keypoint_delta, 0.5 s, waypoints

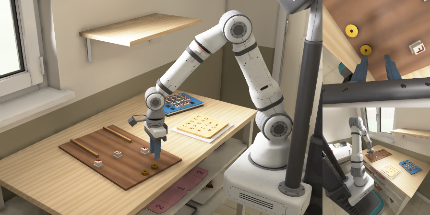R -25 773 1344, -1 100 1, -37 -1 93, 34. Base. Camera 834, 0 40 92, 100 0 0

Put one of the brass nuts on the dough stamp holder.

R498508474503500501497500499 B500500500
